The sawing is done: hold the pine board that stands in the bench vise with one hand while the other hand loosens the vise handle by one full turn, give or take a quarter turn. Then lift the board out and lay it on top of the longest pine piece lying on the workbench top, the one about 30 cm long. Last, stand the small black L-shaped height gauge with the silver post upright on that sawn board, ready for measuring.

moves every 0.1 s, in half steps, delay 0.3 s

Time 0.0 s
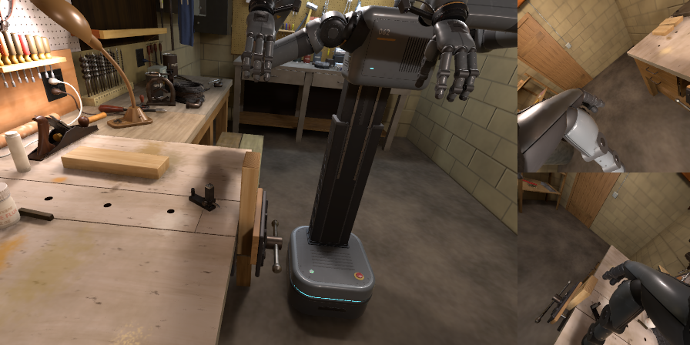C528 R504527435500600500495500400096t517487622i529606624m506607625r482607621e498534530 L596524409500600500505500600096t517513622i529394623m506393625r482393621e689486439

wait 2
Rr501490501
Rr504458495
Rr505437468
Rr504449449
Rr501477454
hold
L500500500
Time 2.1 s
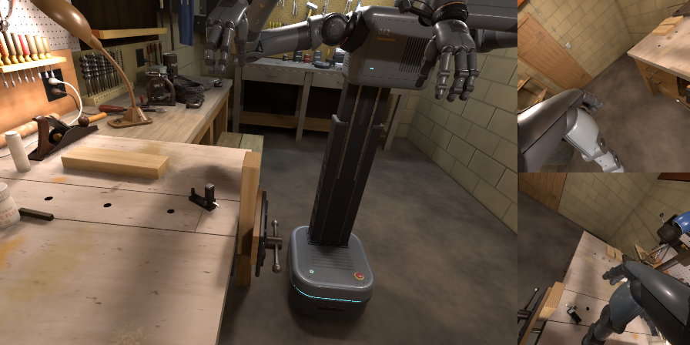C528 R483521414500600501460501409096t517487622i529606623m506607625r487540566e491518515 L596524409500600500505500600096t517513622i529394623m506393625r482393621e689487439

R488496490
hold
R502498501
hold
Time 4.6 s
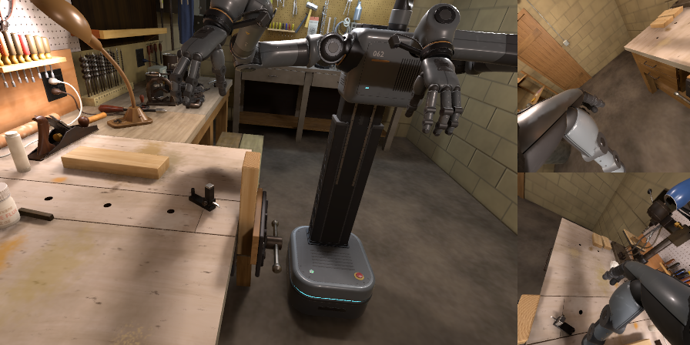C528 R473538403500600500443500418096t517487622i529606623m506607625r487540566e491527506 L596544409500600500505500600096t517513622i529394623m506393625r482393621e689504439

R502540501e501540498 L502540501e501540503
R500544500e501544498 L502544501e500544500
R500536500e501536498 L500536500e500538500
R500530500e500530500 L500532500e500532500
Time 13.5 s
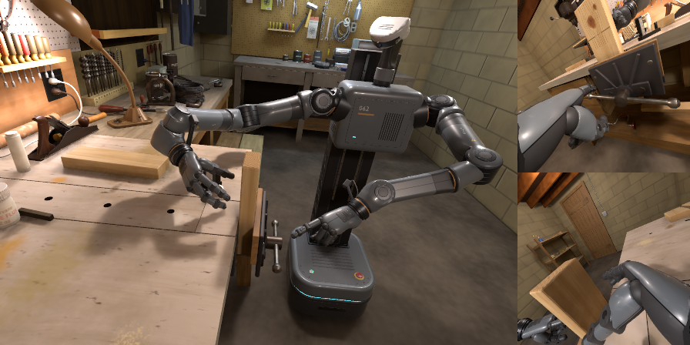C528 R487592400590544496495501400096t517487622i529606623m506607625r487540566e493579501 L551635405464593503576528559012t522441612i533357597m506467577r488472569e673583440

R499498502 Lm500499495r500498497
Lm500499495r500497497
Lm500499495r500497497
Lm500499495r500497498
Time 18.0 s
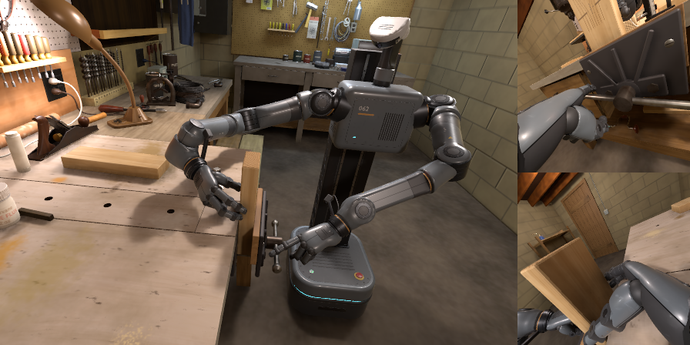C528 R496600399590544496496500400092t516491623i528600625m506599625r487540560e493584505 L536645397464593503576527559016t522441612i533357597m506460565r487462560e653583443

hold
hold
hold
hold
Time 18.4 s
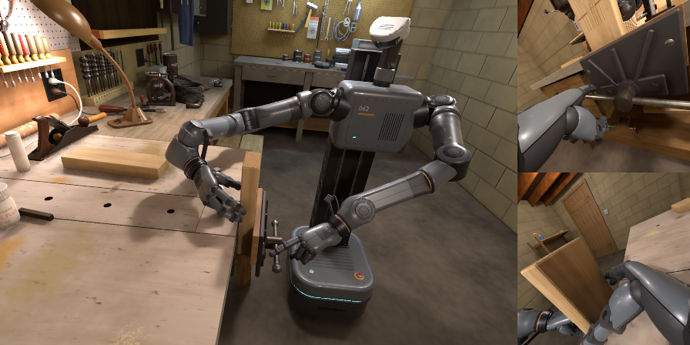C528 R497600399590544496496500400096t517487622i529606623m506607625r487540566e493584505 L536645397464593503576528559016t522441612i533357597m506460565r487462560e653583443

hold
hold
hold
R503498499
R504498501
R504500501
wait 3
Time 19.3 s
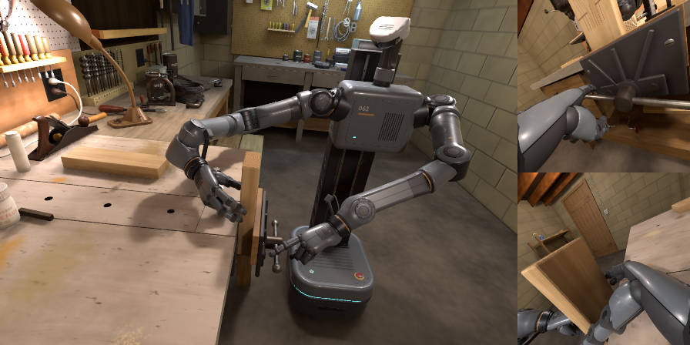C528 R497600399590544496496500400096t517487622i529606623m506607625r487540566e493584505 L536645397464593503576527559016t522441612i533357597m506460565r487462560e653583443

Rt500505502i499490502m500495500
hold
Ri499492501m500495500
Rt500503501i500499500m500495500
Rt500501500i500501500m500495500
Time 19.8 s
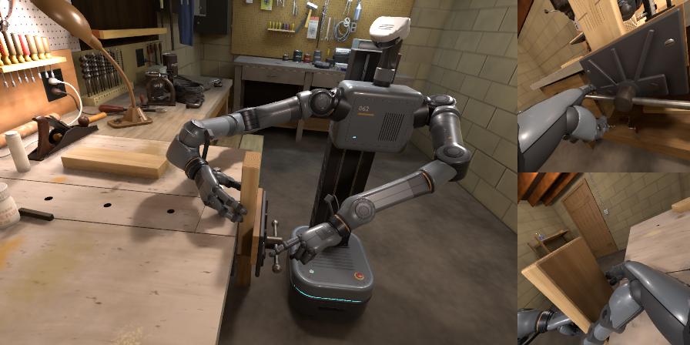C528 R497600399590544496496500400096t517489622i529601624m506604625r487540566e493584505 L536645397464593503576528559016t522441612i533357597m506460565r487462560e653583443

Rm500495500
Rm500495500
Rt500502500i500499500m500499500
Rt500516503i499493501m500494500r500500499
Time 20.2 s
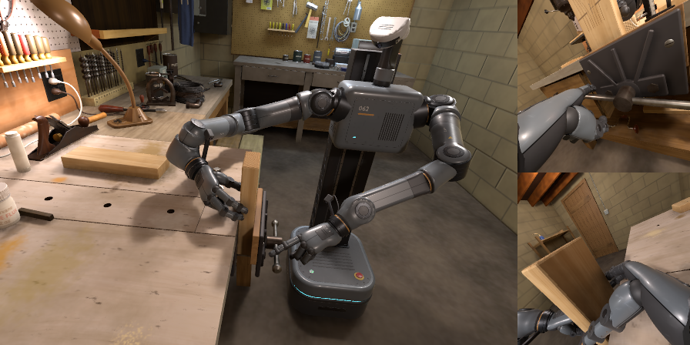C528 R497600399590544496496500400091t517491623i528599624m506598625r487540566e493584505 L536645397464593503576528559016t522441612i533357597m506460565r487462560e653583443

Rt500529503i499486502m500488500r500500497
Rt501539501i499482502m500482499
Rt501537501i499482502m500481499r500500497
Rt502536500i499481501r500500497
Rr500500497
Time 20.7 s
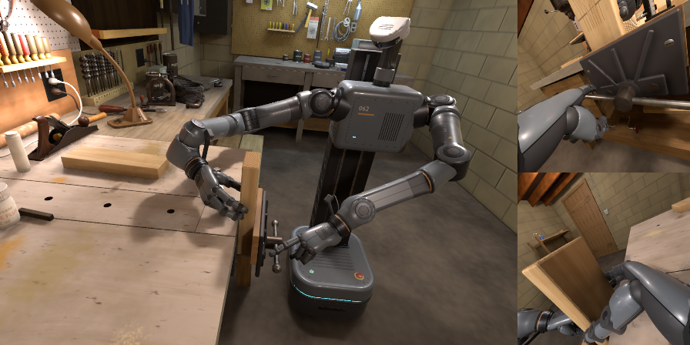C528 R497600399590543496496500400085t517496624i528597625m506596625r487540565e493584505 L536645397464593503576528559016t522441612i533357597m506460565r487462560e653583443

Rr500500497
hold
Rt502536500r500501497
hold
L500502500
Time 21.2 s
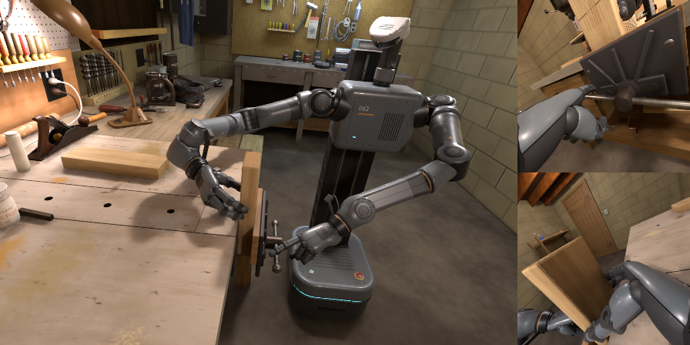C528 R497600399590544496495500400084t517496624i528596625m506596625r487540560e493584506 L536645397464593503576528559016t522441612i533357597m506460565r487462560e653583443

Rr500501499 L499514494
L500526488
L502532487
L500536488
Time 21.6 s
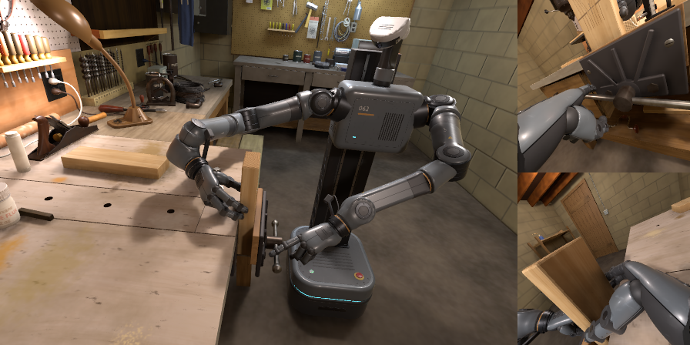C528 R497600399590544496495500400084t517496624i528596625m506596625r487541558e493584506 L536645397464593503576528559016t522441612i533357597m506460565r487462560e653583443

L501550491i500502503
L501560498i500503504
L504572512i499505506
L504578527
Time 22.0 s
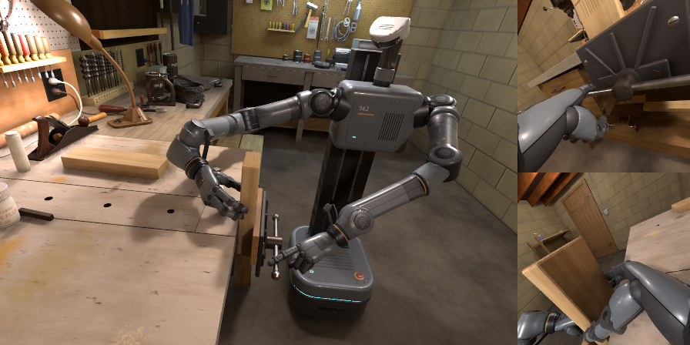C528 R497600399590544496495500400084t516496624i528596625m506596625r487542557e493584506 L536652394464593503576528558016t522441612i533356595m506460565r487462560e649585445

L504572545i500504504
L504562560i500502502
L503548572i500501500e530560531
L503530579i500499499e538548523
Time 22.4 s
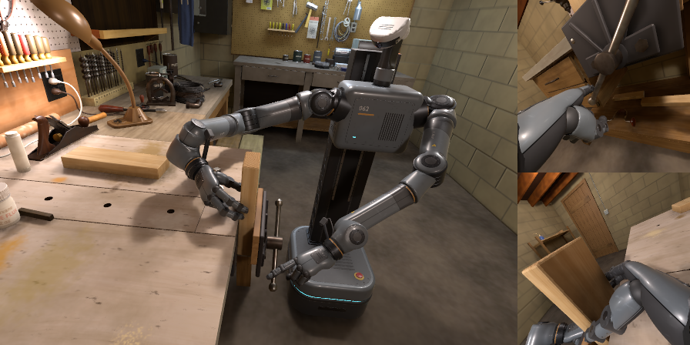C528 R497600399590544496496500400084t516496624i528596625m506596625r487542557e493584506 L537667398463593503576528559015t522441612i533358597m506460565r487462560e645594451

L504508584i500499498e545538515
R500500500 L503490586i500498499e546532514
L502470580
L501452575i500500501
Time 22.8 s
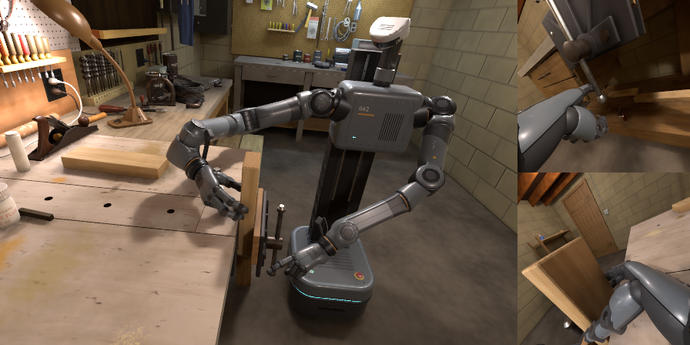C528 R497600399590543496496500400084t516496624i528596625m506596625r487542557e493584505 L538676413464593503575528560016t522441612i533357596m506460565r487462560e651608458

Rt504536500m500481498r500501499 L500436562
L498426547i500497495
L498416528
L498410511e514460461
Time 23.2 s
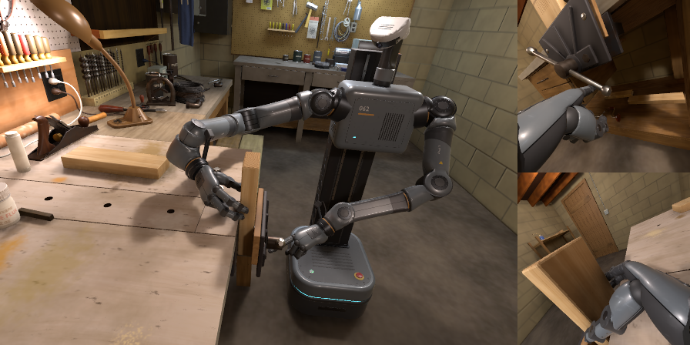C528 R497600399590543496496500400084t516496624i528596625m506596625r487542557e493584505 L539669429464593503575527560016t522441612i533357596m506460565r487462560e661613460

L497410491
L496414473i501496495
L496424455
L497434438
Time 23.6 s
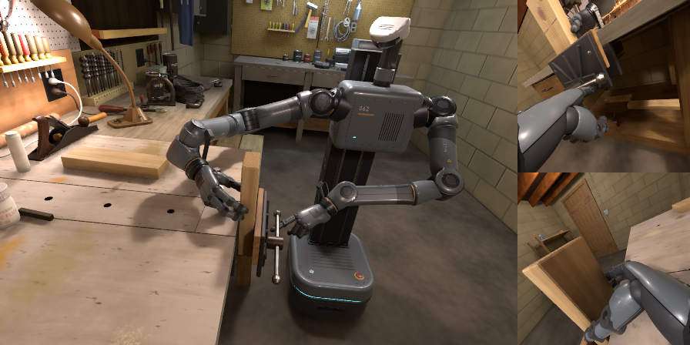C528 R497600399590543496496500400084t517496624i528596625m506596625r486543556e493584505 L540652434464593503576527560016t522441612i533357597m506460565r487462560e665609455

L496450426i500496495
R499498502 L498468420e488452475
L498488415i500496495e484456480
L499508413i500496495
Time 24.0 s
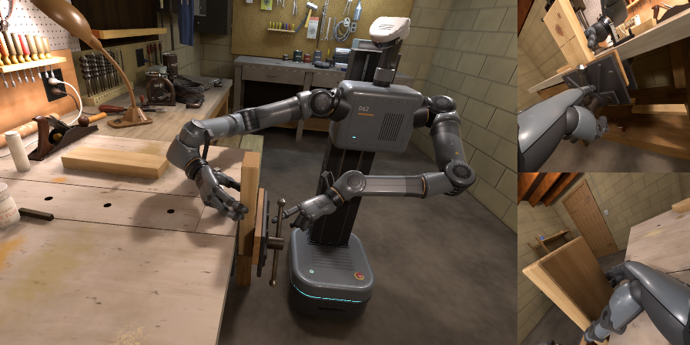C528 R497600399590543496496500400084t517496624i528596625m506596625r486543556e493584505 L539638423464593503576527559016t522441612i533356595m506460565r487462560e665599448

L501528419i500497495
L501542429i500498496
L502550442i500497495
L501550458
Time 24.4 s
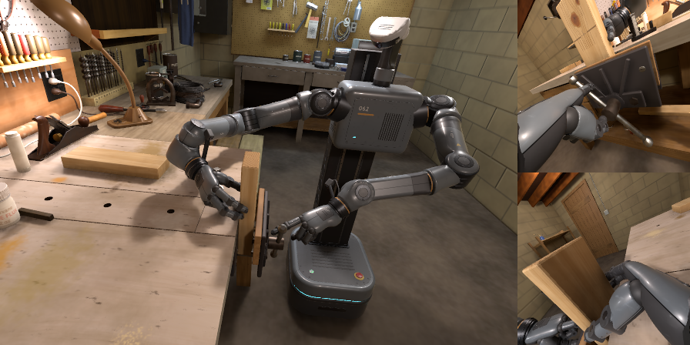C528 R497600399590543496496500400084t517496624i528596625m506596625r486543556e493584506 L538638406464593503577527558018t522441612i534352590m506460565r487462560e661589444

L503534478i500497495
L503512492i500500499
Li500502503
R501498498 Li499504507
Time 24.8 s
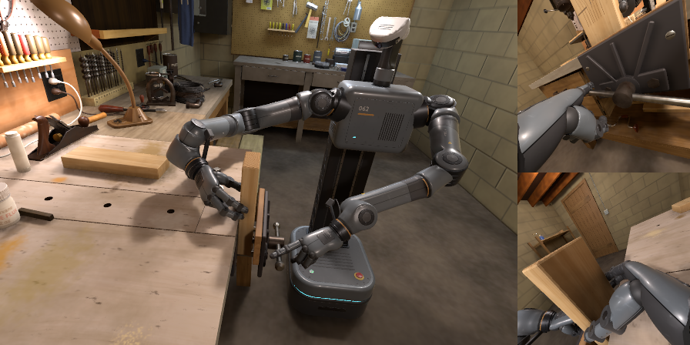C528 R497600399590544496496500400084t517496624i528596625m506596625r486543556e493584506 L538648395464593503576528558019t522441612i534350587m506460565r487462560e653589445

Li499505507
Li499505508
R502476501t503535500 L514494507i499507509
R502450501 L531482518i499508510
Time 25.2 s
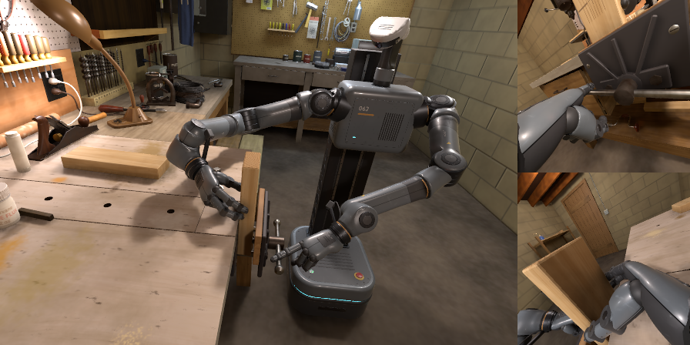C528 R497600399590544496496500400084t517496624i528596625m506596625r486543556e493584506 L538649395464593503576528559018t522441612i534352590m506460565r487462560e653589445

R502428501 L543474521i500502503
R502418501 L548472522i501496495
R500418500 L556470513i501496495
R500422500 L567474501i501496495e571476487
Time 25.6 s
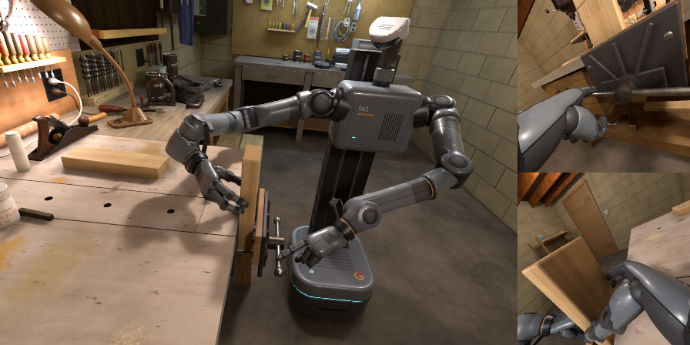C528 R497594399590543496496500400084t517496624i528596625m506596625r486543556e493582506 L542646397464593503576528559015t522441612i533359600m506460565r487462560e658590445

R503422499 L574474486i500500499
R503420499 L579476478i500501501
R499420502501500503500e497460493 L574480479i500502502
R495418504 L561484480
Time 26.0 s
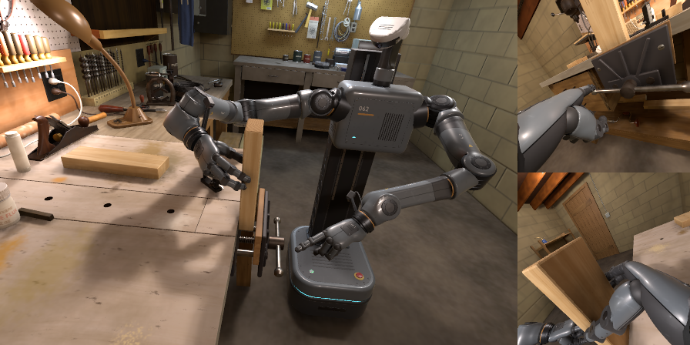C528 R497577399590544496496500400084t517496624i528596625m506596625r486543556e491576505 L555641398464593503576528559017t522441612i534355594m506460565r487462560e673589443

R483418511500500507500 L537490488i500501501
R467420517502500516500 L512494496
R448434528501502524500
R433452537501502532500
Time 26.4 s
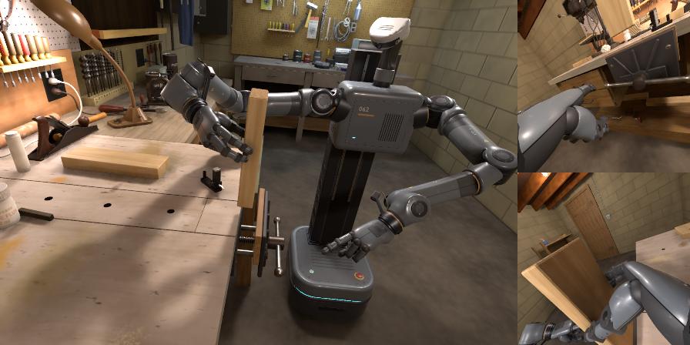C528 R497560399589546497496501400084t517496624i528596625m506596624r486543556e491568503 L570637393464593503576528559016t522441612i533357596m506460565r487462560e686582441

R426470540503500535500
R426484540504500538500
R424492539504500538500
R423492540502500537500
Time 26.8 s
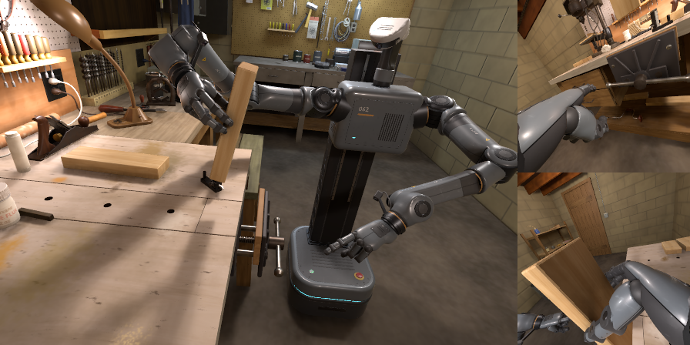C528 R484548406578563496494501400084t517496624i528596625m506596624r486543556e491558500 L570636393464593503576527559016t522441612i533357596m506460565r487462560e688581441

R425492542502500537500
R426494543504500538500
R428498541505500539500
R426502540504500538500
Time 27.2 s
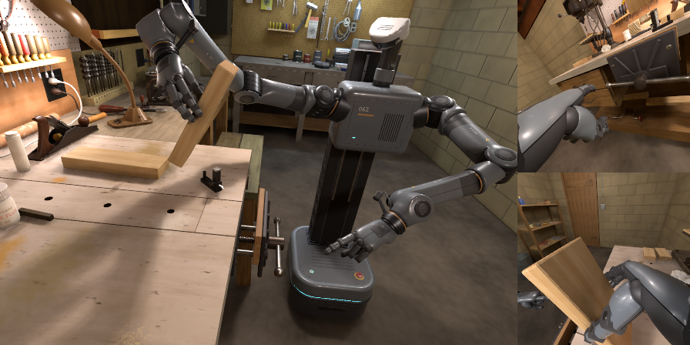C528 R466547414557582497493501400084t517496624i528596625m506596624r486543556e493551497 L570636393464593503576527559016t522441612i533357596m506460565r487462560e687581441

R426506540502500540500
R426510540502500540500e498488518
R426516540504500538500
R426520540504500538500
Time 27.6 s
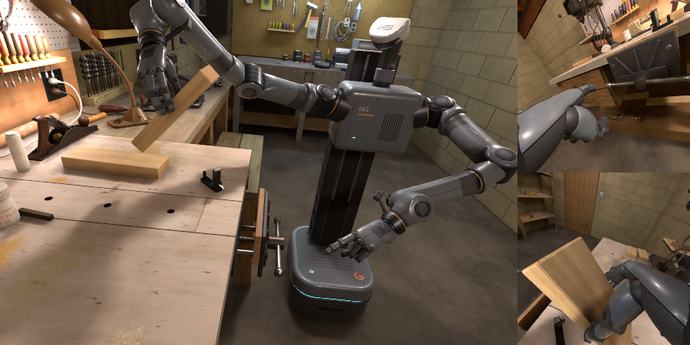C528 R448547423532595499492501400084t517496624i528596625m506596625r486543556e495545494 L570636393464593503576527559016t522441612i533357596m506460565r487462560e687581441

R427530538504500538500
R429536539502502537500
R435544536501502534500e493488572
R442548534504500531500e505468568
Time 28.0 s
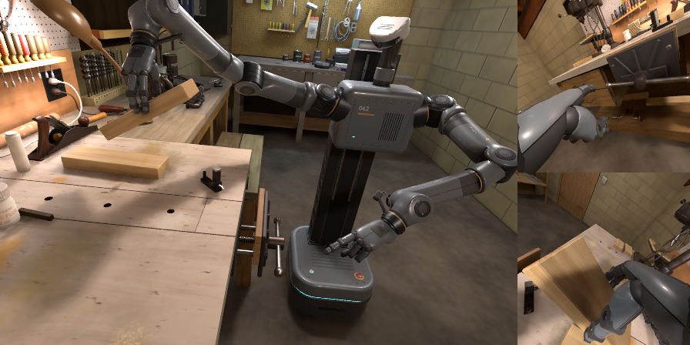C528 R431552432504600501492501400084t518496624i528596625m506596625r486543556e494544498 L570636393464593503576527559016t522441612i533357596m506460565r487462560e687581441

R449556531503500528500e511456555
R455562525501500524500
R455564525501500524500t501534500i499481501m499481499
R454564527501500524500
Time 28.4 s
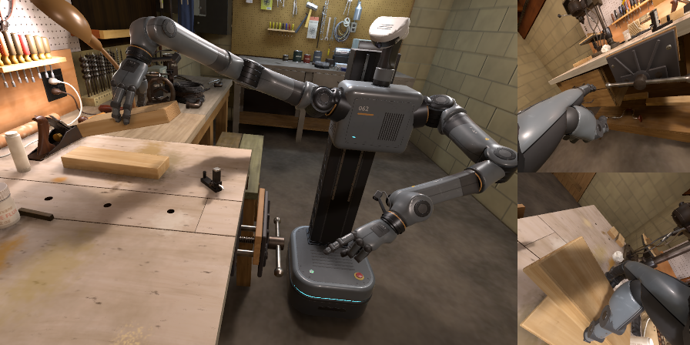C528 R415563440479598503490502400084t518496624i528596625m506596625r486543556e492542512 L570636393464593503576527559016t522441612i533357596m506460565r487462560e687581441

R460558524500502522500
R467548521501502517500
R480526513501500510500
hold
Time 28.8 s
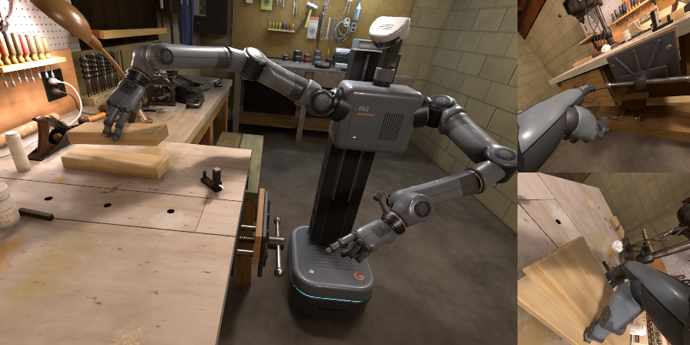C528 R405578445462593505490501400084t518496624i528596625m506595625r486543556e495534517 L570636393464593503576527559016t522441612i533357596m506460565r487462560e687581441

R502496501501500503500
hold
hold
R503496499
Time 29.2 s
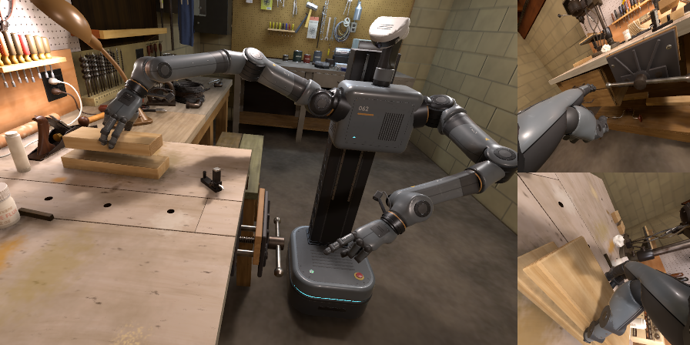C528 R400584447457590505490500401084t518496624i528596625m506595625r486543556e495535517 L570636393464593503576527559016t522441612i533357596m506460565r487462560e687581441

hold
R503502499
R502516501
R500528500
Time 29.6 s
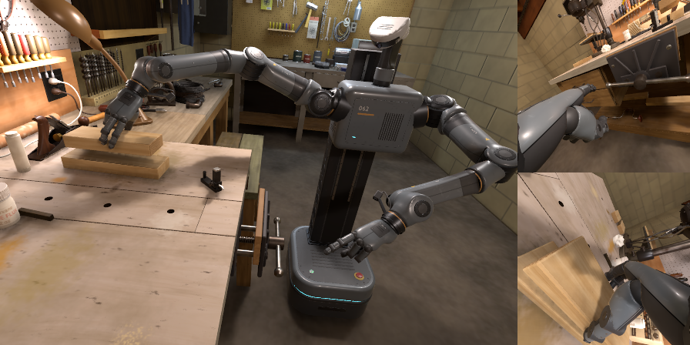C528 R400584447456590505490501401084t518496624i528596625m506595625r486543556e495534517 L570636393464593503576527559016t522441612i533357596m506460565r487462560e687581441

R500526500t500534500i499482501
R502520501
R502514501
R502510501
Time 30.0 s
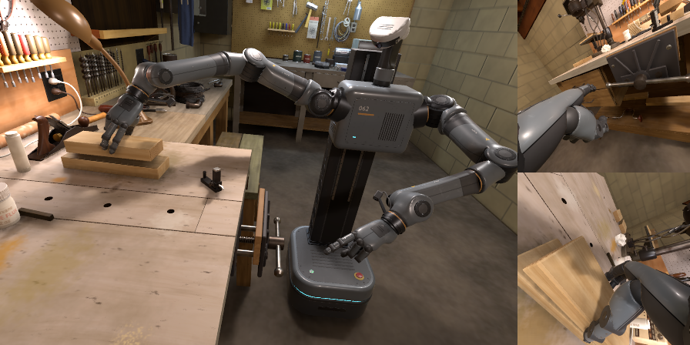C528 R400589447456590505490501401084t518496624i528596625m506595625r486543556e495535517 L570636393464593503576527559016t522441612i533357596m506460565r487462560e687581441

R502504501
hold
hold
hold
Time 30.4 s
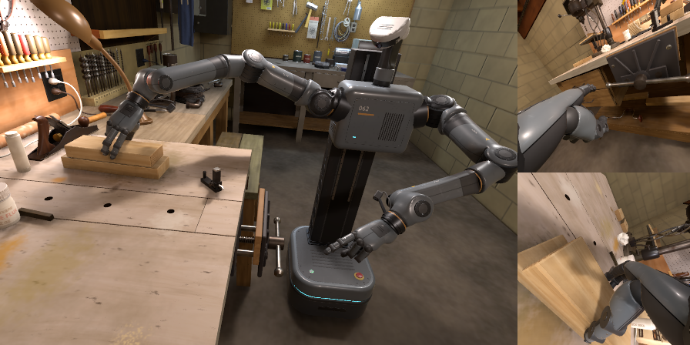C528 R400592447456590505490500401084t517496624i528596625m506595625r486543556e494536517 L570636393464593503576527559016t522441612i533357596m506460565r487462560e687581441

R502500501t500521502i500489501m500489500
Rt500503500i500498500m500498500
Rt500499500i500501500m500501500
Rt500499500i500502500m500502500
Rt500499500i500502500m500502500
Rt500499500i500502500m500503500
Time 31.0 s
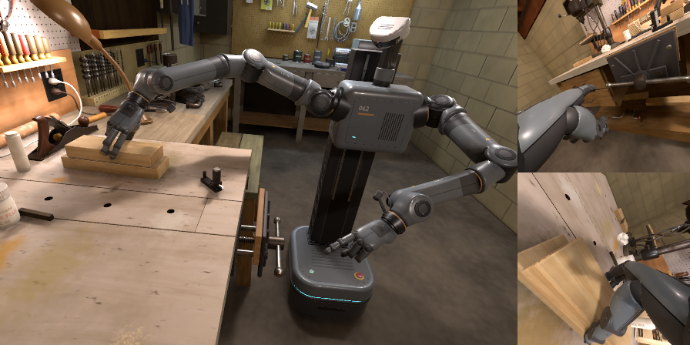C528 R400592447456590505490500401086t517494623i528596625m506596625r486543556e494536517 L570636393464593503576527559016t522441612i533357596m506460565r487462560e687581441

R501500498t500495499i501506500m500508500r500499503
Rt500494499i501506500m500509500r500498506
Rt500497499i501505499r500497506
Rr500498506
Rr500499505
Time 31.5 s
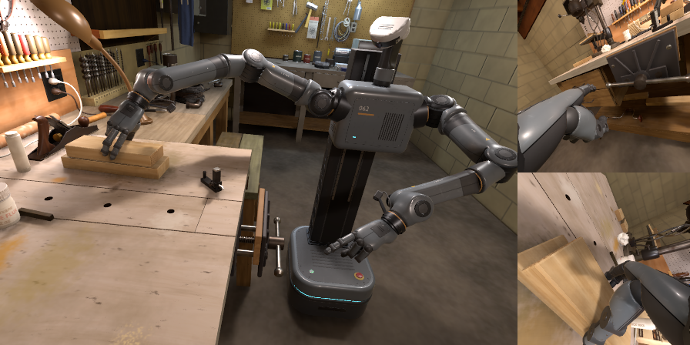C528 R400592447456590505490501401095t517490623i529601625m506601625r486543557e494536517 L570636393464593503576527559016t522441612i533357596m506460565r487462560e687581441

hold
hold
hold
hold
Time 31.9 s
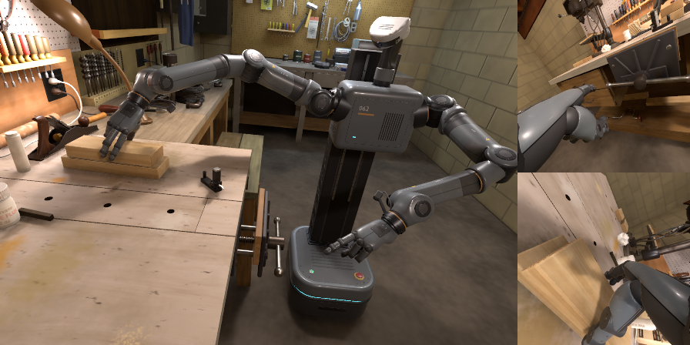C528 R400592447456590505490501401096t517487622i529606623m506607625r487540565e494536517 L570636393464593503576527559016t522441612i533357596m506460565r487462560e687581441

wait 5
R500490500
R500468500
R508450496498502499500
R525446483497508498500
R545452468498514496500
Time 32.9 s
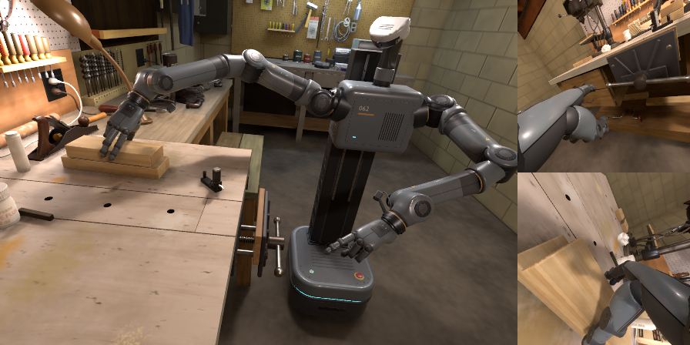C528 R400592447456590505490501401096t517487622i529606623m506607625r487540566e494536517 L570636393464593503576527559016t522441612i533357596m506460565r487462560e687581441

R567470453497518493500
R581486443496522492500e537442488
R584492441496524492500e544440476
R588494443495526489500e549442470
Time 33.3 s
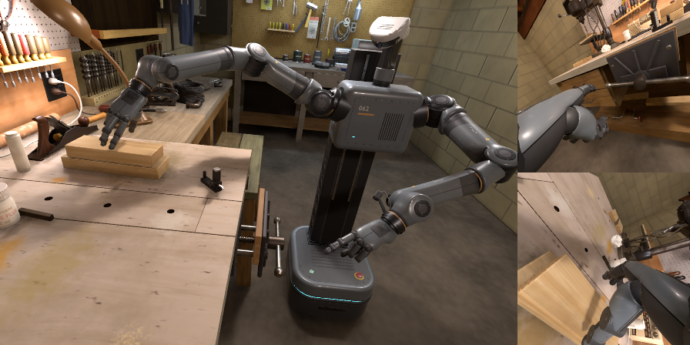C528 R406581443458591506484499401096t517487622i529606623m506607625r487540566e497530518 L570636393464593503576527559016t522441612i533357596m506460565r487462560e687581441

R592494451495526489500e547448476
R594494459495526489500e544456488
R596496470492528490500e540460500
R598500483493528488500e537466510
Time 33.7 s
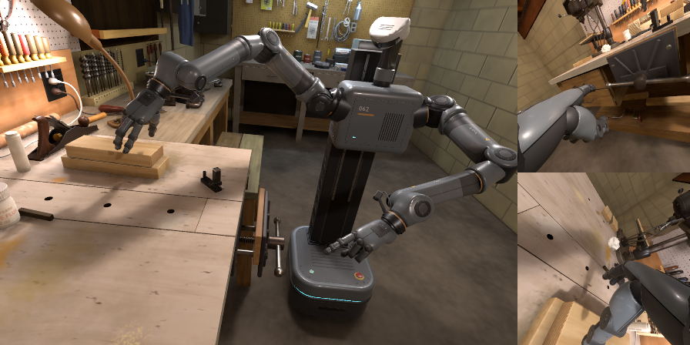C528 R424579431465593511466498406096t517487622i529606623m506607625r487540566e507517514 L570636393464593503576527559016t522441612i533357596m506460565r487462560e687581441

R601500495493528488500e533470519
R600500504495528489500e521480533
R597502509495528489500e507492540
R589504511495526489500e498500539
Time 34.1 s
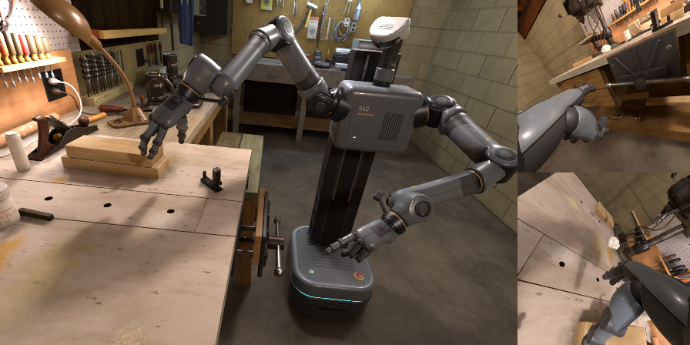C528 R446579424475596513448498415096t517487622i529606623m506607625r487540566e516508512 L570636393464593503576527559016t522441612i533357596m506460565r487462560e687581441

R573504510497522491500e488508533 L500500500
R552502505497516493500e485512523
R525502502e490510512
hold
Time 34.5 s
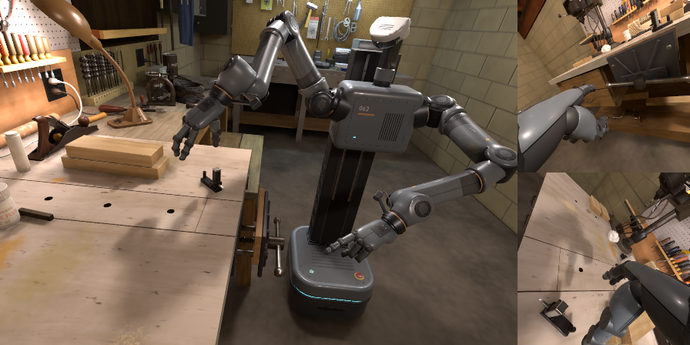C528 R467579426484598514431499427096t517487622i529606623m506607625r487540566e519504520 L570636393464593503576527559016t522441612i533357596m506460565r487462560e687581441

hold
hold
hold
hold
